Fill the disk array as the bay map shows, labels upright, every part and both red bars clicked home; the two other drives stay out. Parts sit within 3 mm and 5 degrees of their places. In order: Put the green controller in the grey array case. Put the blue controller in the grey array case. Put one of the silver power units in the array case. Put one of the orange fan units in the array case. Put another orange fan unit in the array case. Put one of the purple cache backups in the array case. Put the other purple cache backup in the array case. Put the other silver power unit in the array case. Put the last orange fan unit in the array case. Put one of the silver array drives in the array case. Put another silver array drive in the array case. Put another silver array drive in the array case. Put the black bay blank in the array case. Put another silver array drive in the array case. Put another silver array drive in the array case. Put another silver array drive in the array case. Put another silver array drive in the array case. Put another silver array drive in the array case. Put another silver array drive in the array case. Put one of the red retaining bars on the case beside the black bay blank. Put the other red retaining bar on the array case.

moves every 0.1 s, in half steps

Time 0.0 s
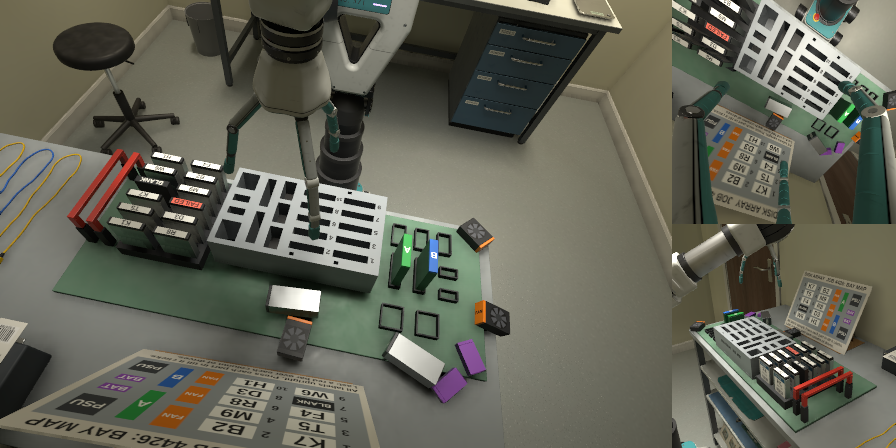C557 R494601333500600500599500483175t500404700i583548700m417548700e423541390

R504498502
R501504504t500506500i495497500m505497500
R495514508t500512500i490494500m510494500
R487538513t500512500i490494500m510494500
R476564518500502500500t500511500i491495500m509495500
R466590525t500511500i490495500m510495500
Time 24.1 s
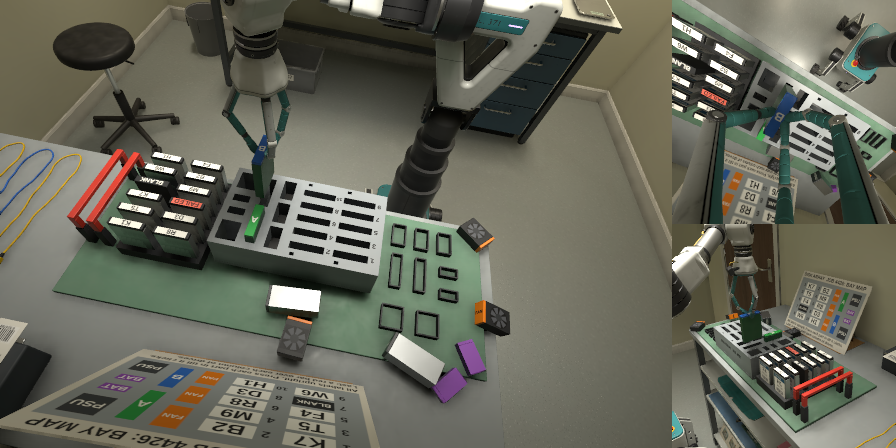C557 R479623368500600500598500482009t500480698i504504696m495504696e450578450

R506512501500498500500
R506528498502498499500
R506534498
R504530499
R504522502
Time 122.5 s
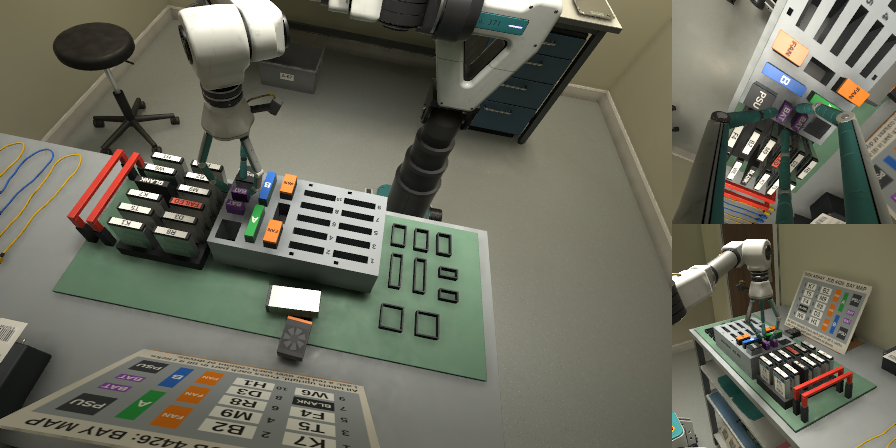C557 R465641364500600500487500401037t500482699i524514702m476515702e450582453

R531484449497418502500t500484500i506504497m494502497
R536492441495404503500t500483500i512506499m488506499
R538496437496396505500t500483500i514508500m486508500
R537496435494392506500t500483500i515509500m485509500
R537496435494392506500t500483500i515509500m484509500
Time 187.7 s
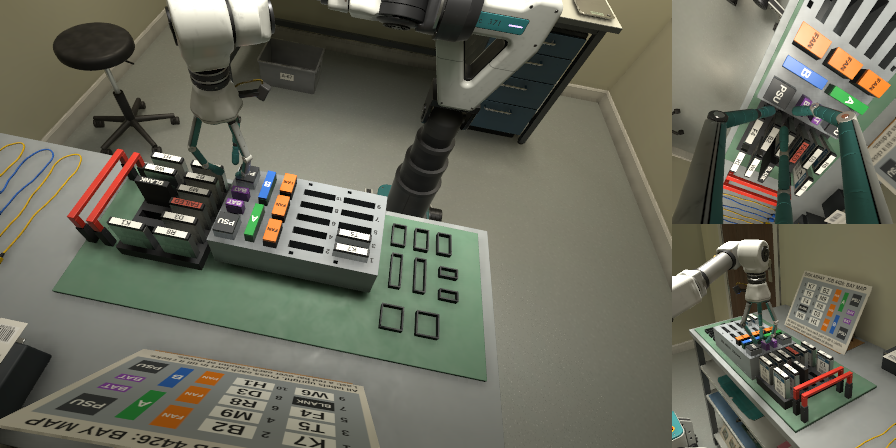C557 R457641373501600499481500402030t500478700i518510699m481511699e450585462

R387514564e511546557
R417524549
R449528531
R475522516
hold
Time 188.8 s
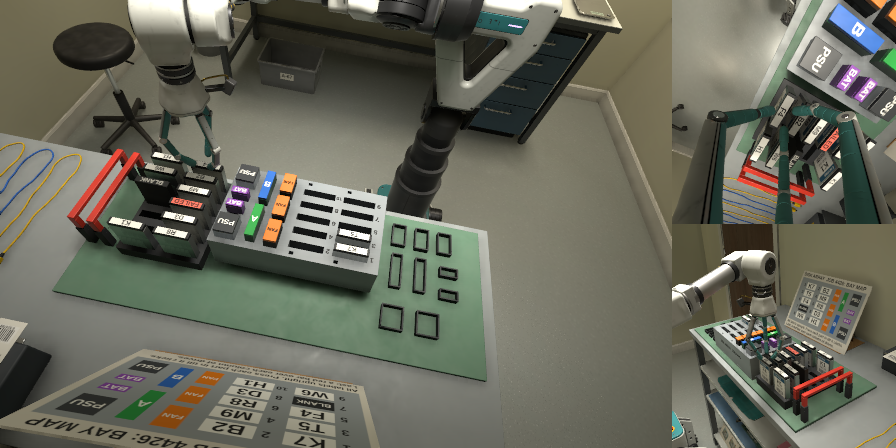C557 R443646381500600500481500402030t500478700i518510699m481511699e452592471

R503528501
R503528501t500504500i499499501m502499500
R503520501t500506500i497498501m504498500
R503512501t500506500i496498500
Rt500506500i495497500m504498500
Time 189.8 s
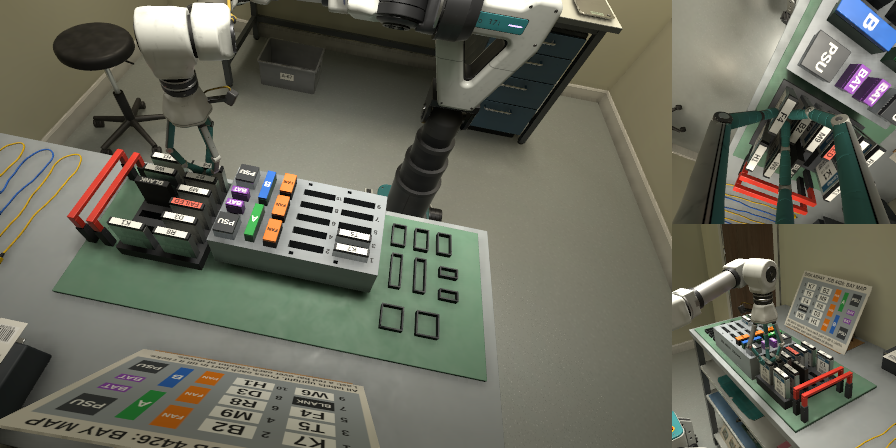C557 R443652381500600500481500402010t500485699i506508697m494508697e452592472

R503482501t500530487i477480486m522480487
R503464501t500528488i480479488m520479488
R503430501t500529488i478477486m523477486
R504400502t500530488i478476486m523476486
R506372501
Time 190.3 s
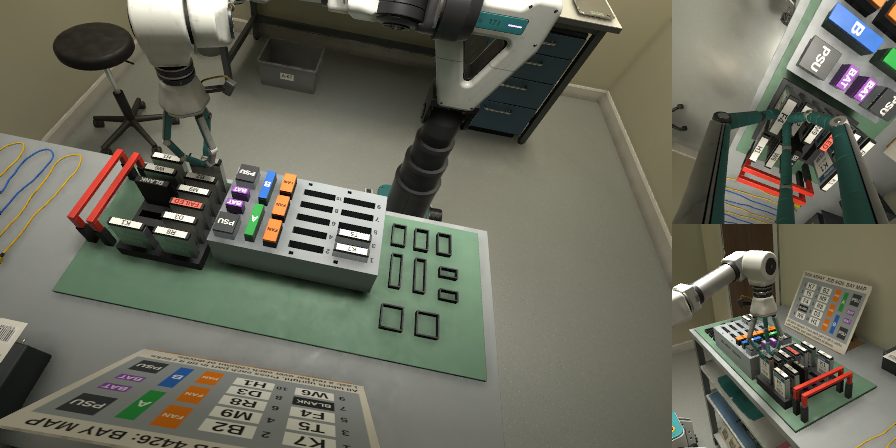C557 R443646381500600500481500402008t500486698i504508697m496508696e452591471

R507358500t500530487i479476486m521476486
R519368497t500530487i480476487m520477487
R532384491t500529488i482477488m518477488
R551410483
R580434469i483477489m517478489
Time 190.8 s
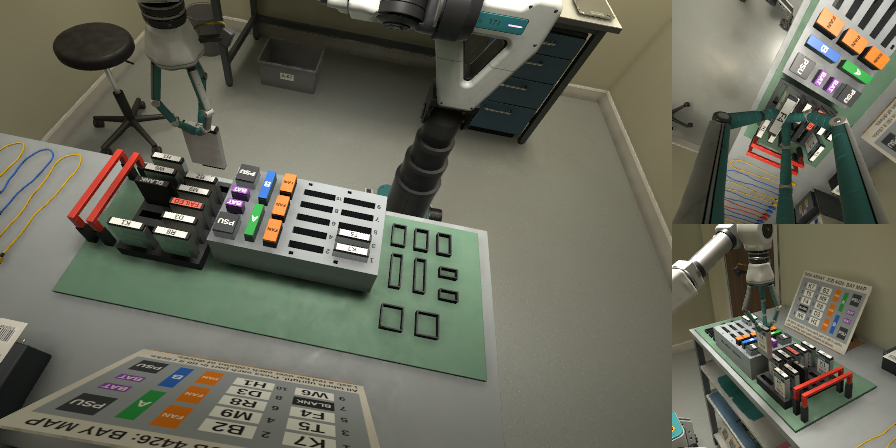C557 R446621380500600500481500402008t500485699i504507697m496507696e451585464

R610458457
R631476448i485477489m515477489
R641488446
R645494444t500529488i487477490m514478490
R646496446
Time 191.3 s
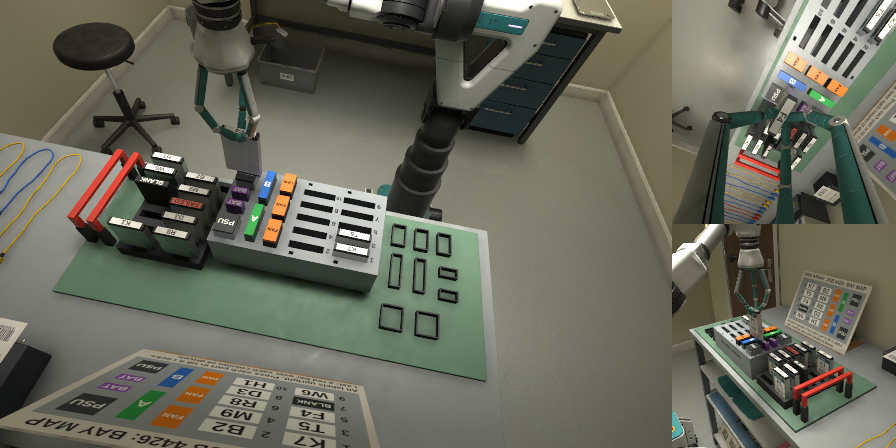C557 R467616371499600500481500402008t500485699i504506697m496506696e450576452

R645496444e510452420
R645498444t500531487i487476489m513477489e515446416
R645498444e521440412
R645498444
R646496446t500533486i486475489m514476489
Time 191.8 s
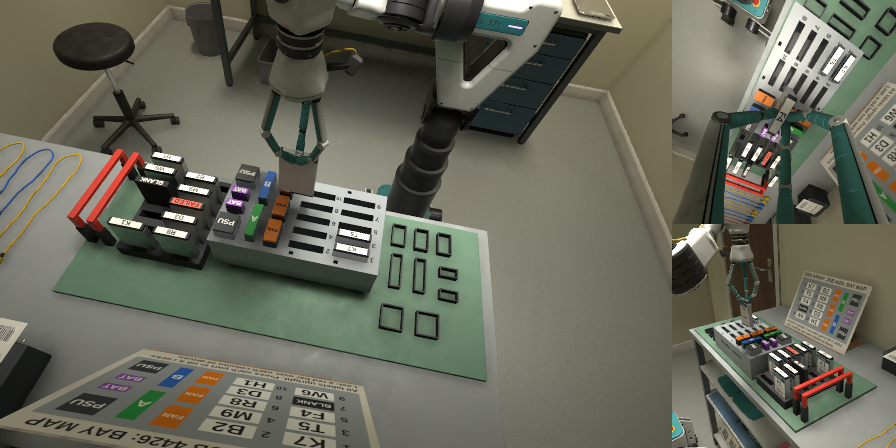C557 R494616359499600500481500402008t500484699i505506697m496506696e453565435

R643498445
R638502448t500534485i485474488m514475488
R621512455
R588524467i487474489m513475489
R556532480e515500464
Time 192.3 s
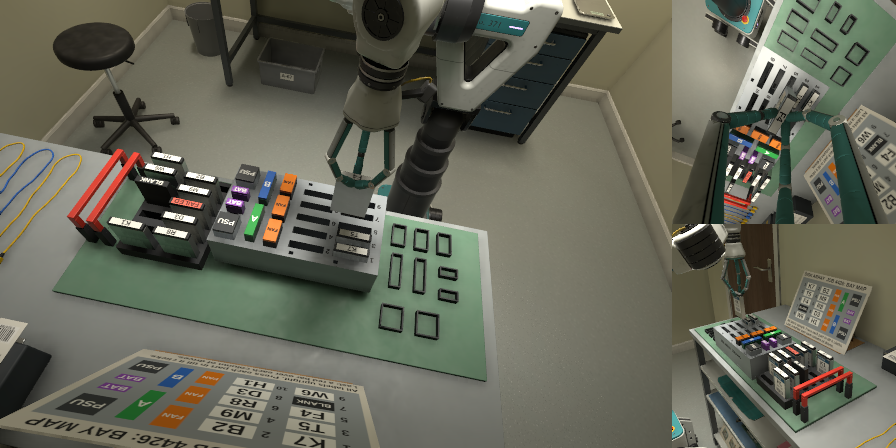C557 R520617348499600500481500402007t500484699i504505697m495506696e462556415

R526530493t500535484i487473488m514474488e504504488
R512522500
hold
Rt500538483i485472488m514473488
Rm514472488
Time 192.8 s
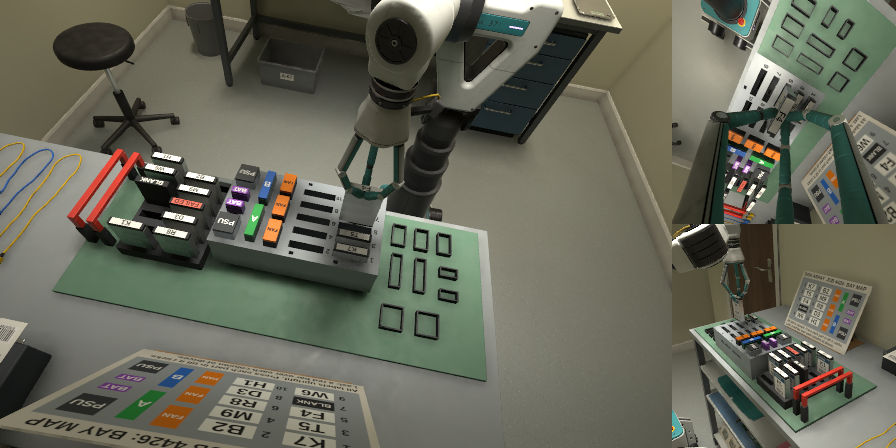C557 R525622346500600500481500402007t500483699i505505697m496505696e462557413

Ri486472487
Rm514472488
Ri487472488m513473488
hold
R502500503498502497500t500537483i488473488
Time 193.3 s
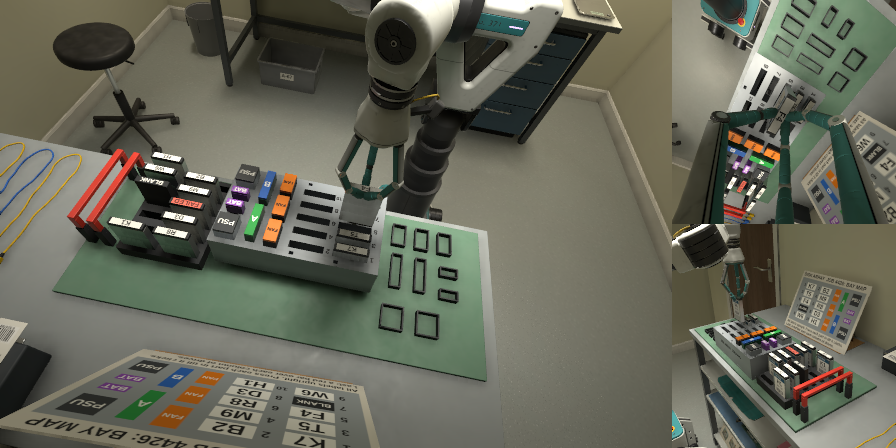C557 R525622346500600500481500402007t500483699i504505697m495505697e462557413

R501506504498502494500
R501514504i488473489m512474489
R501520504t500538483i487473488m513473488
R502522503
R504522502t500539482i487472487
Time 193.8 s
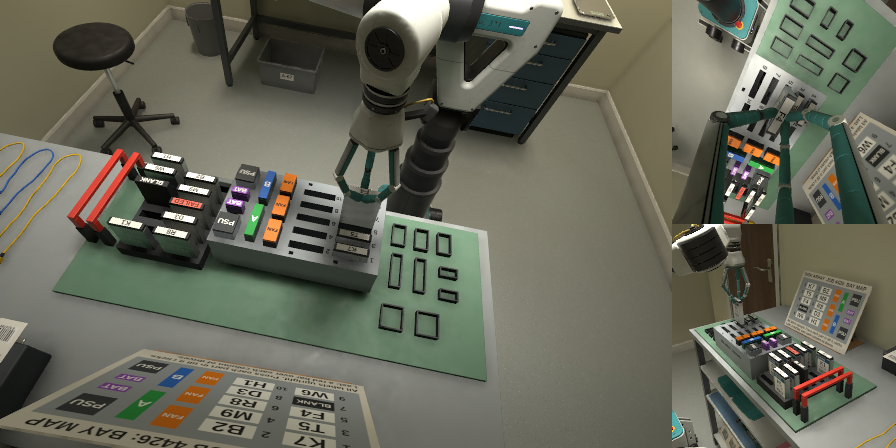C557 R524626347503600499480500402007t500483699i504504697m495505696e461559414

R503518501
R503516501
R503516501
R502514503
hold
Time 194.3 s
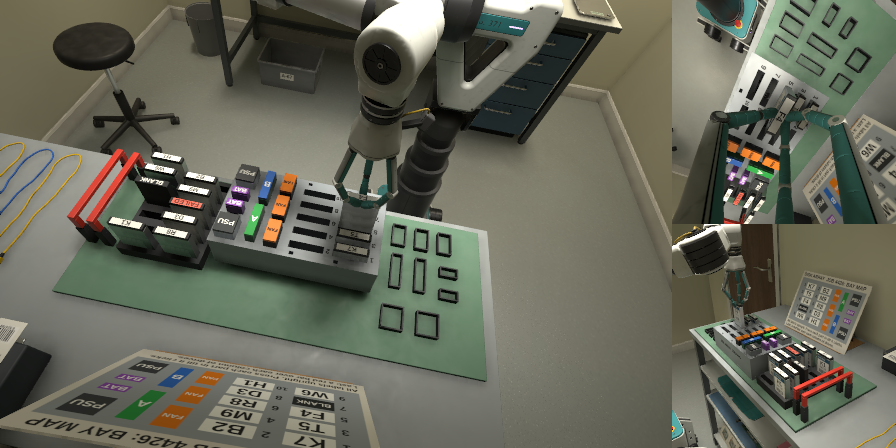C557 R524630347503600499480500402007t500483699i504504697m495505696e461561414

hold
hold
R504498502
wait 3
R503506501
R503520501
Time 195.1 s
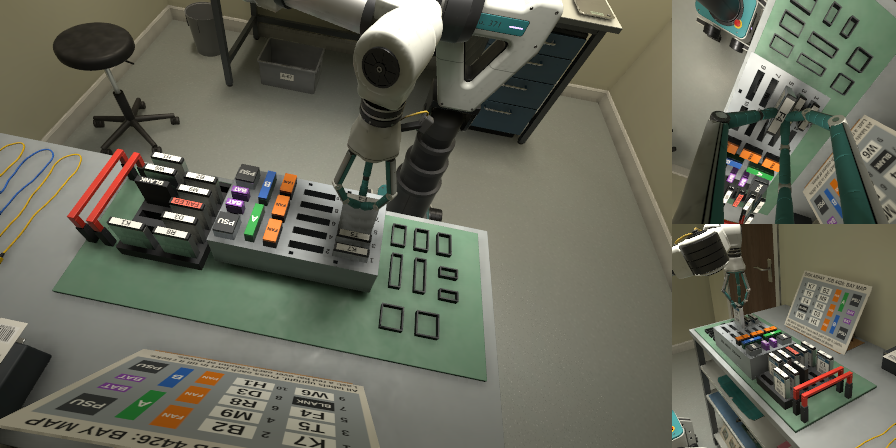C557 R524631347503600499480500402007t500483699i504504697m495505696e460561414

R501546502t500540481m514472487
R502568503
R502582503e491534501
R502582503e491534501
R504576502t500541481i486471487m515471487e493530500
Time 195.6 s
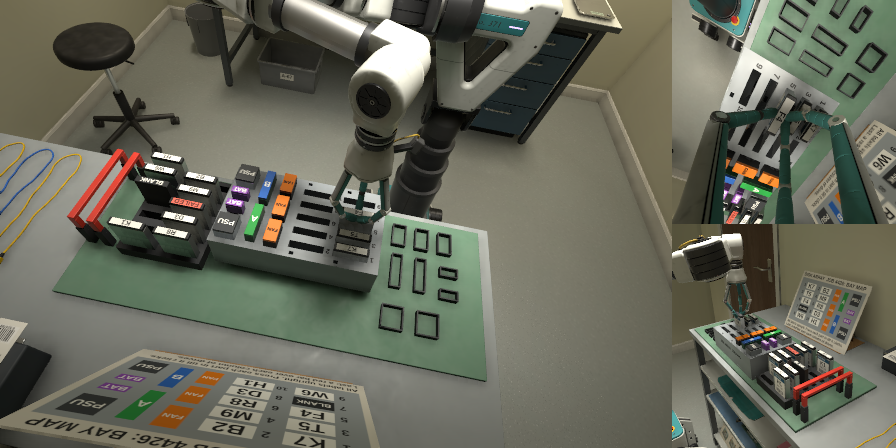C557 R524643347503600499480500402007t500483698i504505697m495505696e460566413

R502568503e494528499
R502556503
R503546505
R501544504t500540483i465477477m534478478
Rt500543480i461475473m538476474
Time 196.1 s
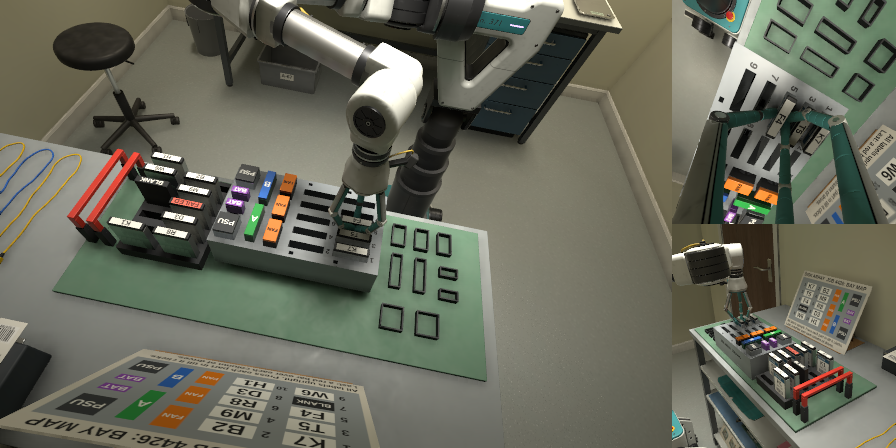C557 R525651346503600498480499402006t500483698i504505696m496505696e459569412

Rt500545479i460474471m539475472
R501528502t500545479i459473471m540473472
Rt500546478i458472469m541472470
Rt500547477i457471467m542471469
R501524502t500537484i466477477m533477478
R501510502t500513496i487492494m512492494
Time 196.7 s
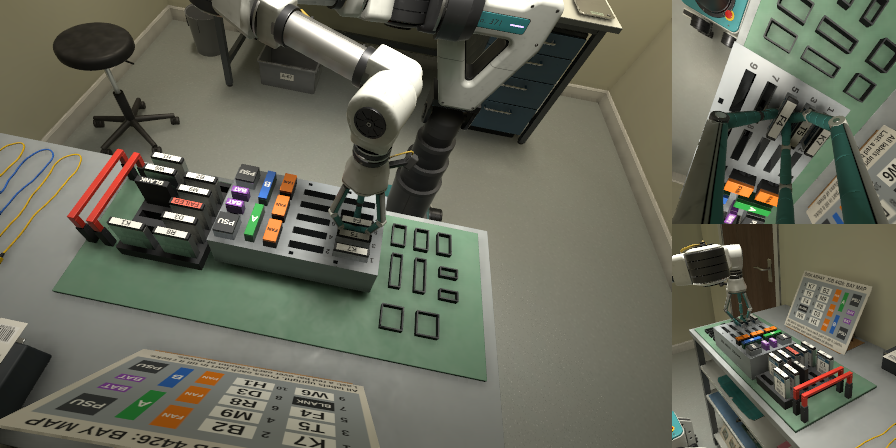C557 R525651347502600498480498402006t500485697i503506696m497506695e459569413

R500494500t500499500i500500501m500500501
R500486500t500498500i501500500m499500500
R501480502t500498500i501500500m498501500
R499464503t500499500i501501500m498501500
R495450503t500498500i501501500m498501500
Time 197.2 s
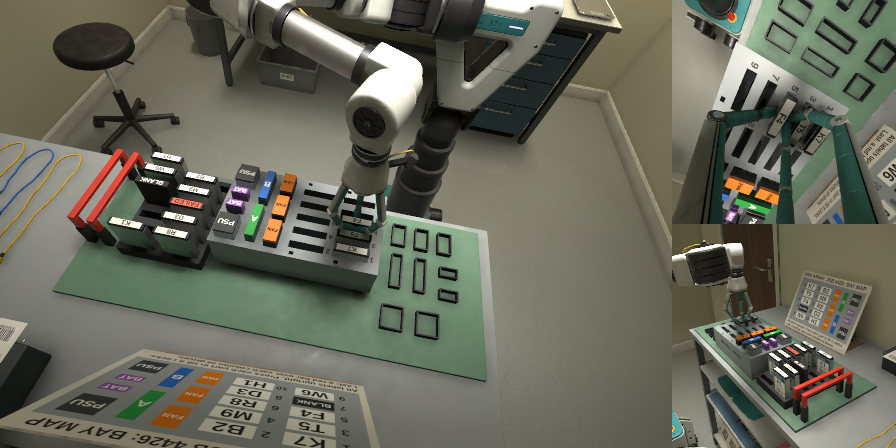C557 R524649347503600499480500402013t500481698i506507697m494508696e459569413

R475444509i501501499m498501500
R451446513m499500500
R415462520t500499501i507503501m494502502e471510573
R387478524501500502500i510503502m492502502e467520588
R370490527t500500501i510502503m491502503e466528598
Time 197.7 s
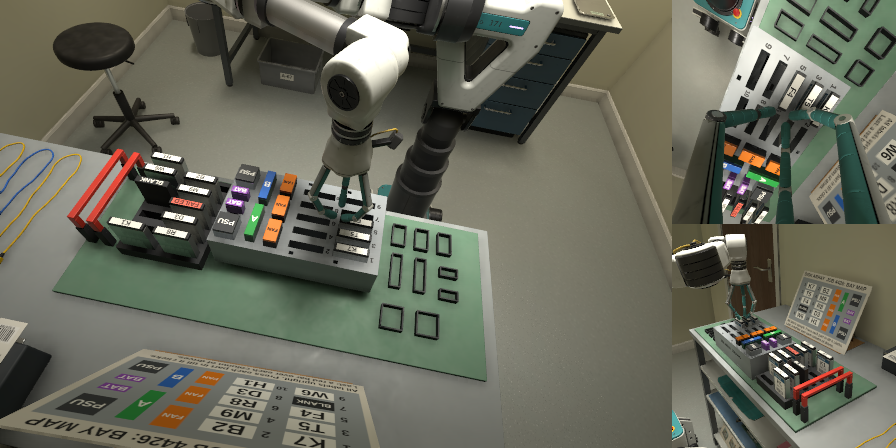C557 R513641349503600499480499402022t500479698i512510697m488509697e456568422

R361496528t500500501m494501502
R359496530499500503500m496501502
R358498531i502500501
R358498531
R358498531502500503500i501500500m499500500
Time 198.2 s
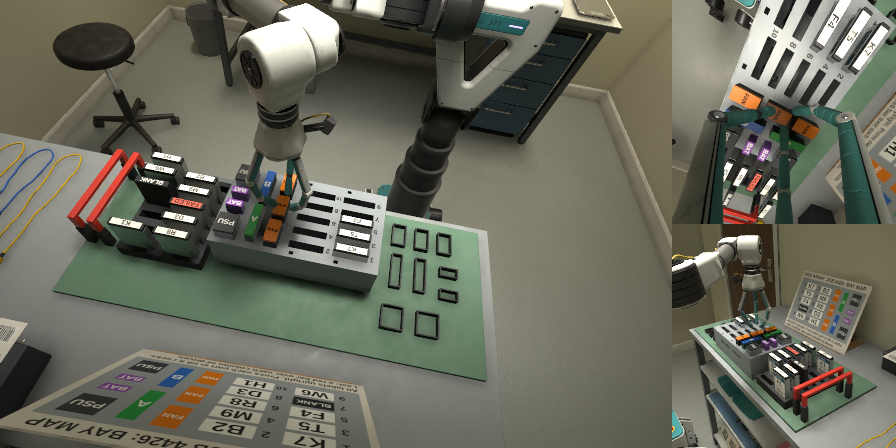C557 R486641354503600499480499402030t500479699i519511700m482511700e451576440

R358498531
R358496531502498503500
R358496531
R355496530
R358498531
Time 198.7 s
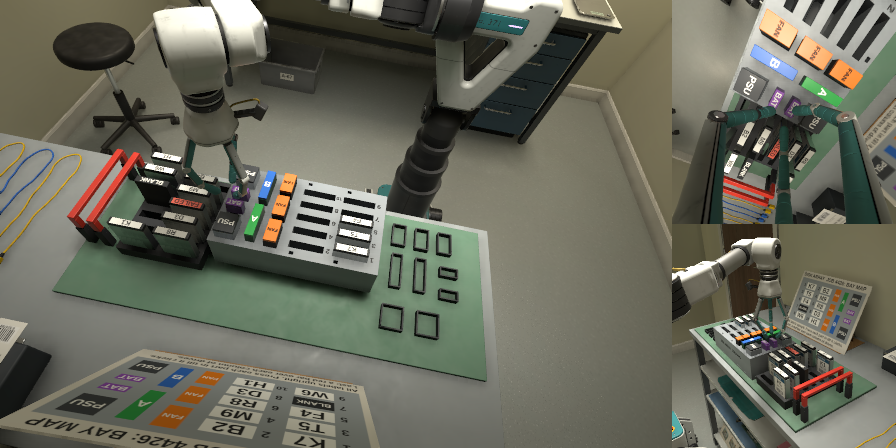C557 R457641360502600500481500402030t500479699i519511699m481511700e450581451

R357498529499500503500
R358496531501500504500
R359498530
R368506529
R380514525
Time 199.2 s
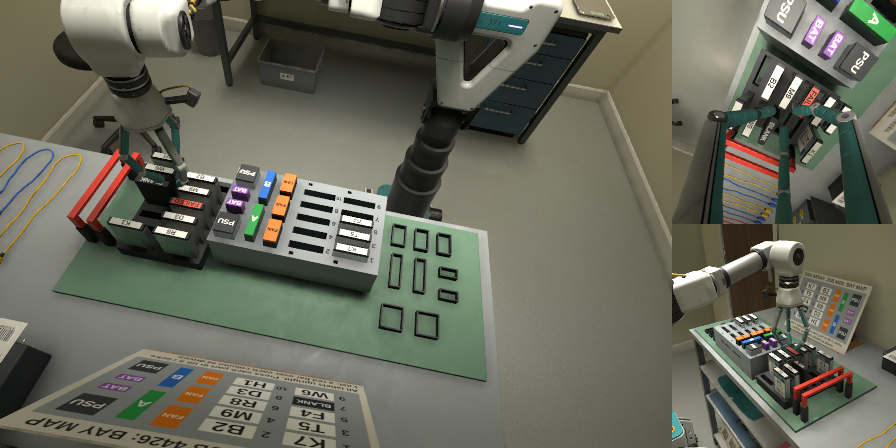C557 R429641365501600500481500402030t500479699i519511699m481511700e450582454

R413524521
R447526513
R477520508
R493512504
hold
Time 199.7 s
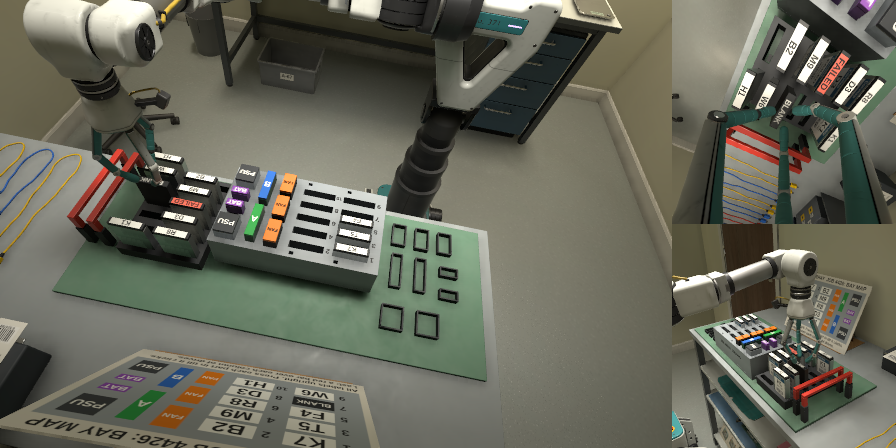C557 R417645368500600500481500402030t500479699i519511699m481511700e450583454

hold
hold
hold
R502508499
R502520499
R502528499
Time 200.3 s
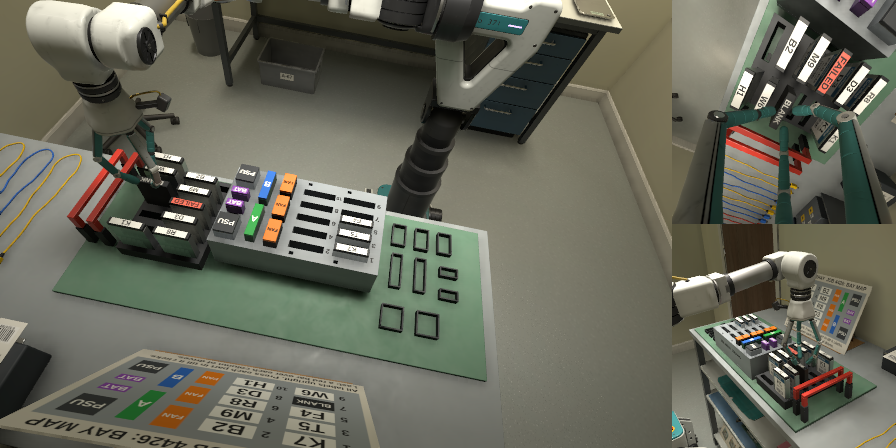C557 R417647368500600500481500402030t500479699i519511699m481511700e450583454

R503528501t500503500i498499500m503498500
R503520501t500505500i496498500m505497500
R503512501t500505500
Rt500505500i496498500m505497500
Rt500500499i496498500m501500500
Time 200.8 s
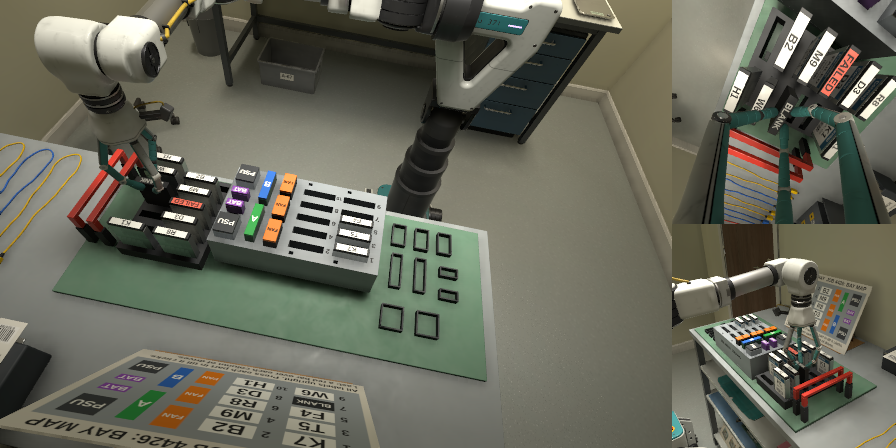C557 R417651367500600500481500402021t500483700i515509699m486509700e450584454

Rt500499500i496497500
Rt500513495i486491494m515490493
Rt500527490i473483486m530481485
R504494502t500536484i464478478m539476477
R504484502t500536484i472478482m529477482
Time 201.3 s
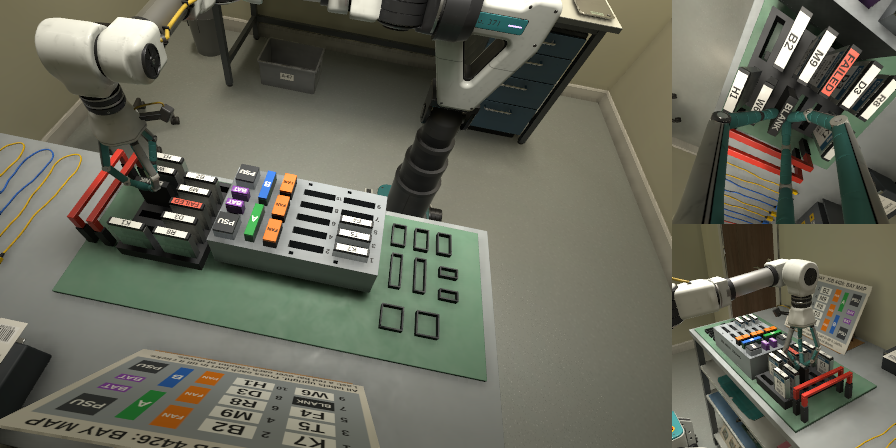C557 R417652367500600500481500402008t500485698i505507696m496507696e450584454

R504468502i473477483m527476483
R503440501t500533486i474476483m526475483
R503410501i474475483m526474483
R503382501
R506366501i475474483m524473483
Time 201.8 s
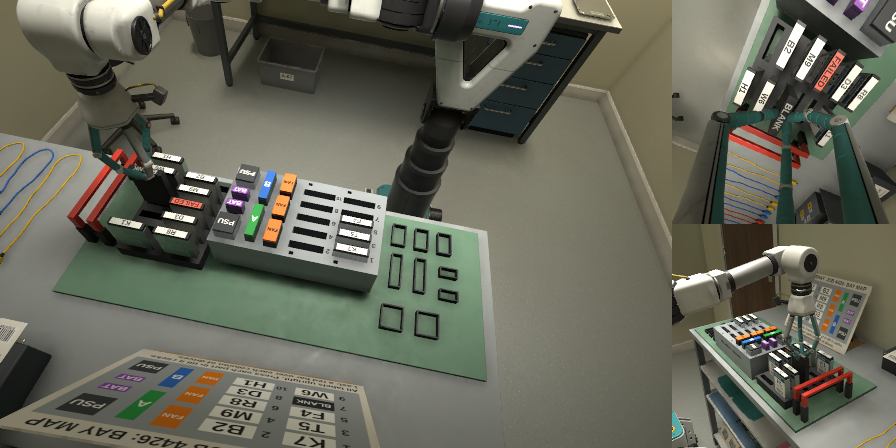C557 R417643367500600500481500402008t500485698i505507696m497507696e450582453

R510364501
R518370502
R542396499t500534485i476474484m523473484
R569426496
R600458492i477474484m522472484
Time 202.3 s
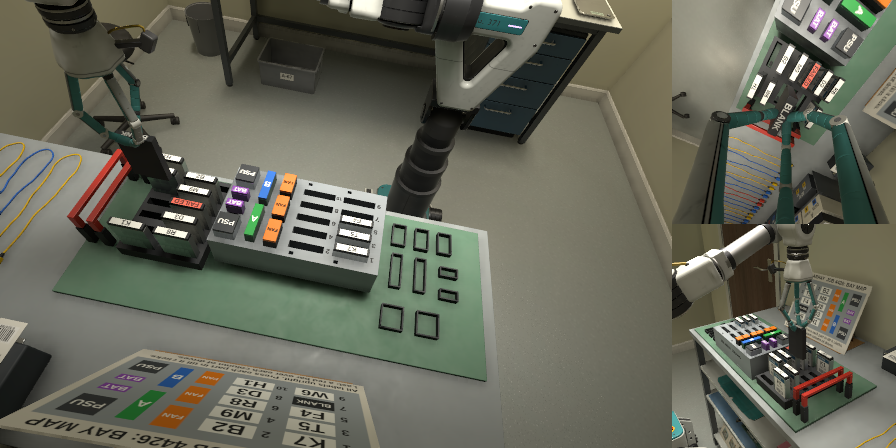C557 R422618367500600500481500402007t500485698i505506696m497506696e450578449

R624478489
R638492489i478473485m521472485e502498506
R644496487e501496502
R647496488t500535485i479473485m520472485e502492499
R647498488e501490487
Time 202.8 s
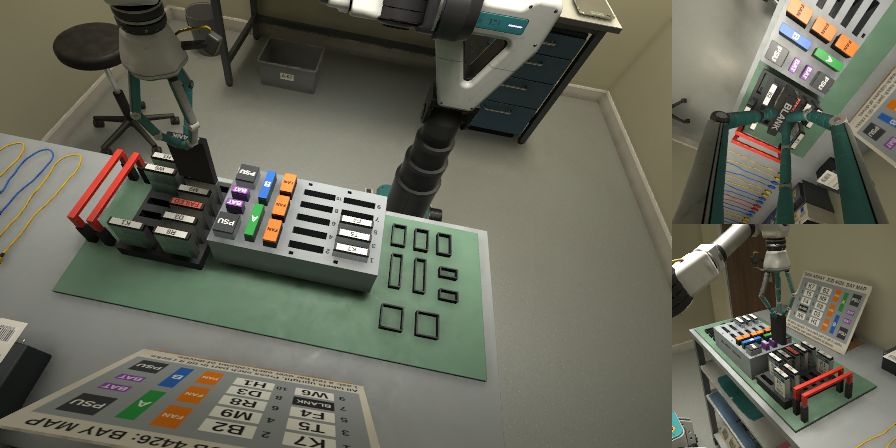C557 R444616364499600500481500402007t500484698i505506696m497506696e450577449

R647498488i480473485m519472485e502486482
R647498488
R647498488t500536484i481473485m517471486
R647498488
R646498486
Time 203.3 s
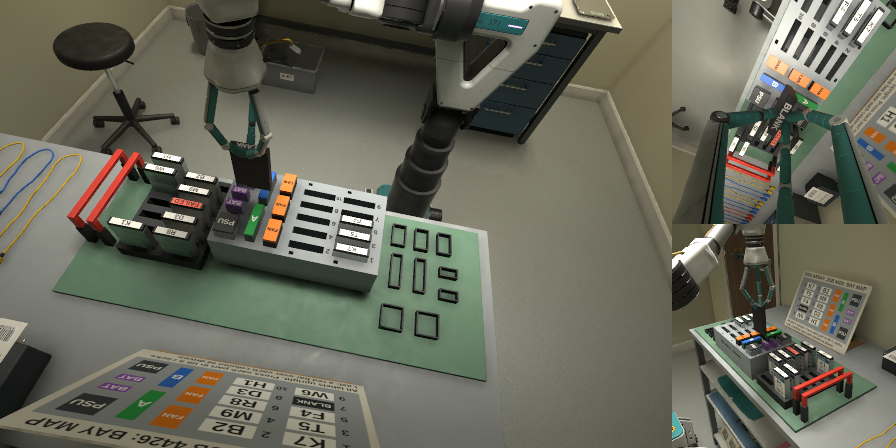C557 R475616361499600500481500402007t500484698i505505696m496505696e451574443

R646498486i482473486m516471486
R647498488
R647498488i483473486m515471487e518464436
R647498488
R644498487i484472487m514471487
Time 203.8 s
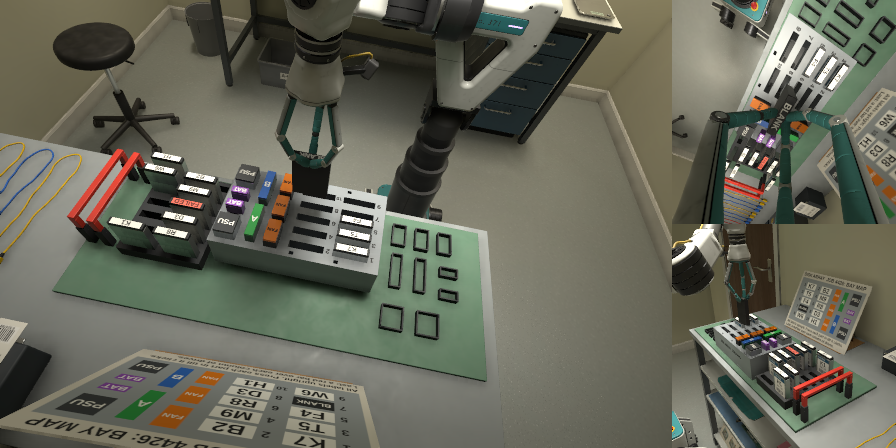C557 R503616357499600500481500402007t500484698i505505696m496505697e454567430

R638502489
R627510489i485472487m513471488
R595522493
R564532496
R533532500
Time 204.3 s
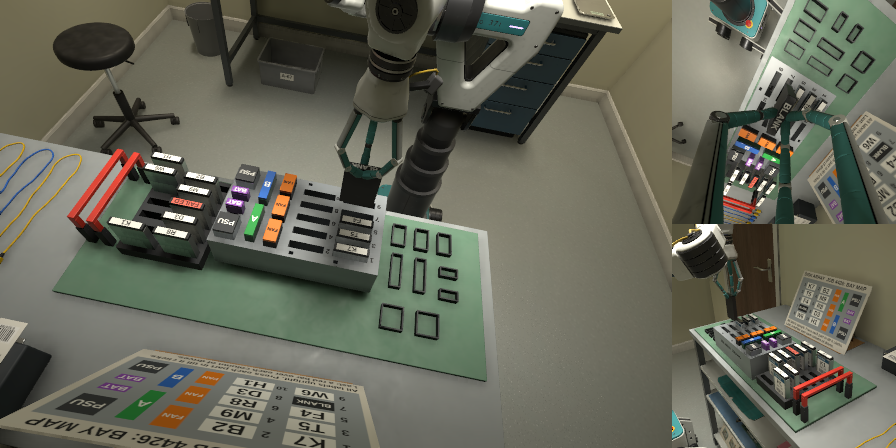C557 R525619355499600500481500402007t500483698i505505696m496505697e460562416

R516524502
R506514501
hold
hold
hold
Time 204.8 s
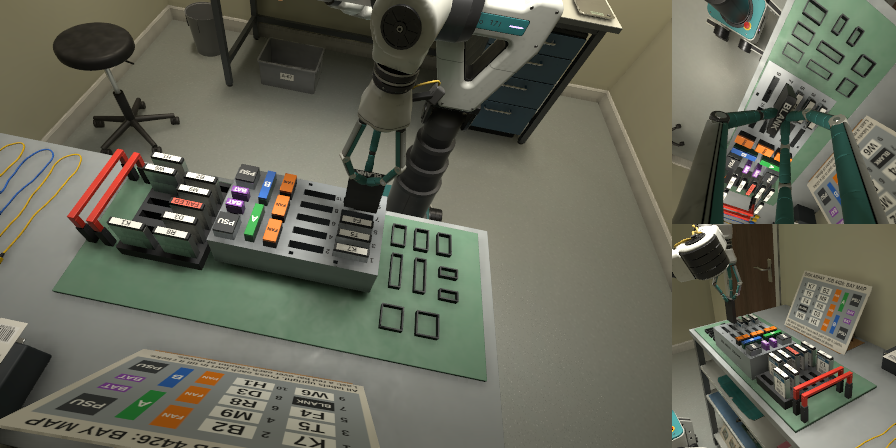C557 R526622355500600500481500402007t500483698i505505696m496505697e459563415

hold
R502512503498500501500t500538483m512471488
R501524504497502502500e495506510
R501532504
R501528504
R504522502
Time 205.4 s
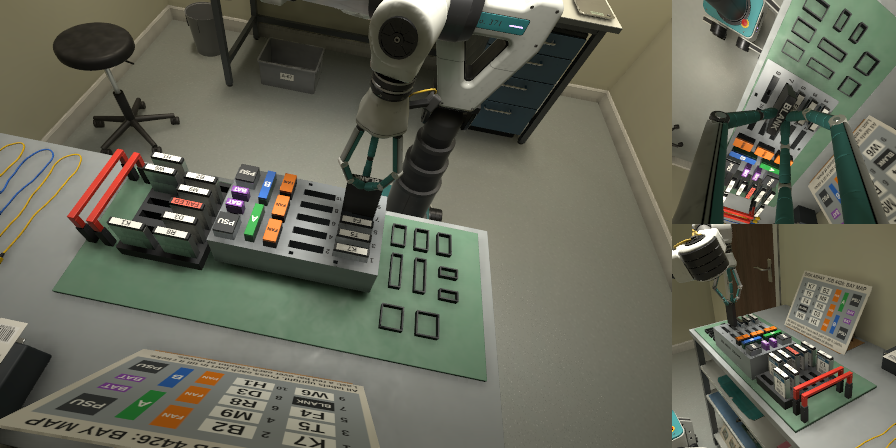C557 R526627355499600499480499402007t500483698i505505696m496505697e459564416

R504520502
R503518501
R503516501
R503510501
hold
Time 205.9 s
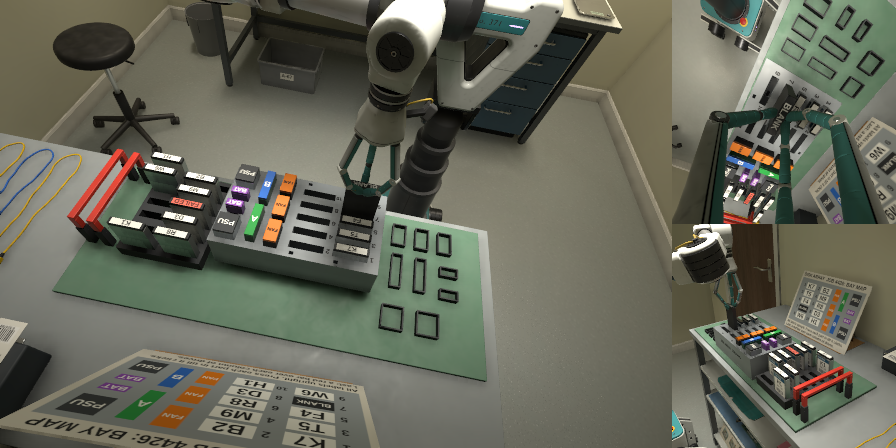C557 R526631355499600499480499402007t500483698i505505696m496505697e459566416

hold
R502498503
hold
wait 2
R503508501t500542480i481470485m516469486
R503522501t500544478i478468482m520468483
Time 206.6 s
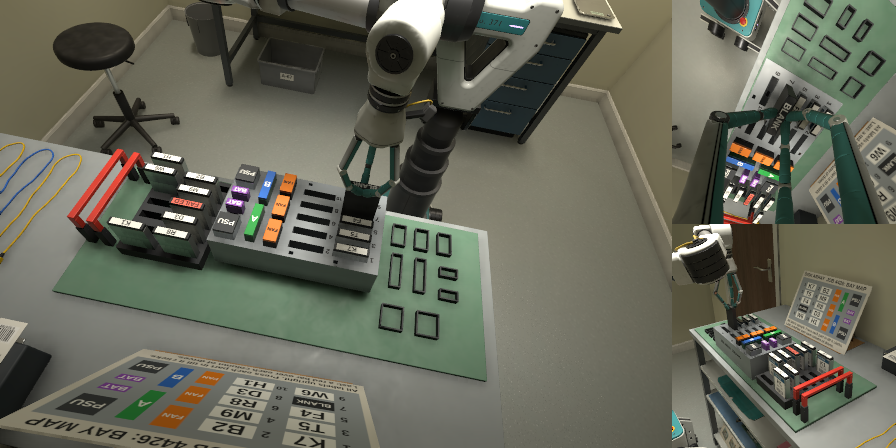C557 R526632355499600499480499402007t500483698i505505697m496505697e458566416

R503548501t500545477i477468481
R502570503t500544478
R502582503
R502584503
R502578503
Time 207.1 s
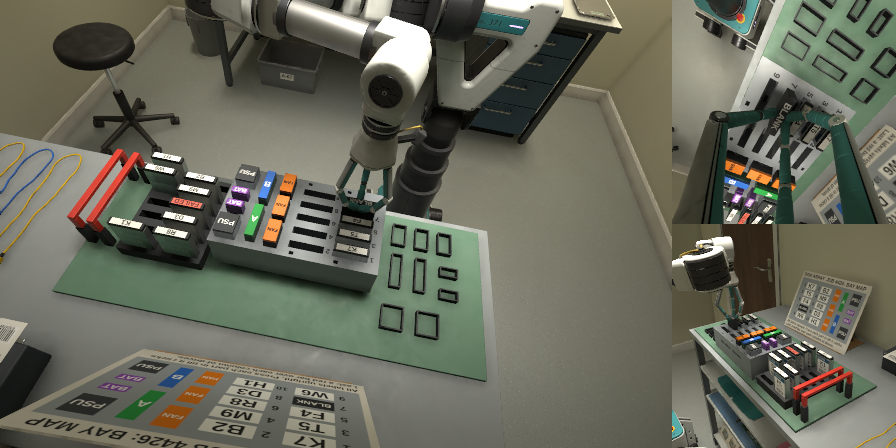C557 R526645355499600499480499402007t500484698i505505697m496505697e458572415

R504568502
R502556503e494520506
R502548503t500542481i461476473m540475472
R502546503t500548477i455472467m546471466
R501540502t500550475i454471465m548470463
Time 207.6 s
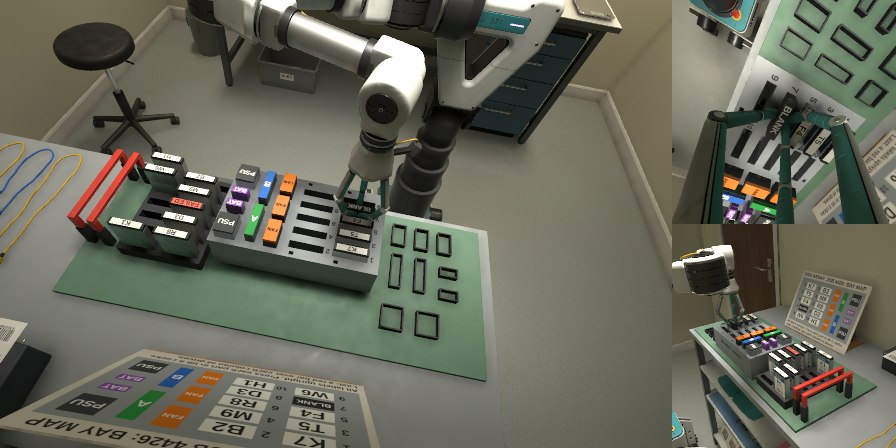C557 R526651355499600498481498402006t500484697i503505695m497505696e457575415

Ri454470465m548469462
Rt500550475
hold
hold
R499514503t500527491i475484486m527483485
R499498503t500500501i500500501m500500501
